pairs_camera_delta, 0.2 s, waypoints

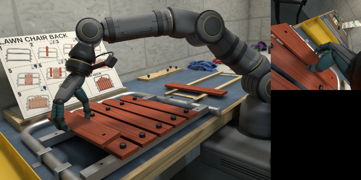R -142 76 526, 19 92 35, -71 38 -60, 45, tips 13 11 104, 20 69 105, 5 69 105. Base. Camera 289, -10 -96 -27

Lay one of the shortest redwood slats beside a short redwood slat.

position x=-11 y=+33 z=-9 rotation rx=+0.0 ry=+0.0 rz=+0.1 grip=-14 thumb thumb_x=+0 thumb_y=+14 thumb_z=-2 index index_x=-1 index_y=-7 index_z=-1 middle middle_x=+0 middle_y=-8 middle_z=-2 | base forward=+0 left=+1 turn_left=+0.0
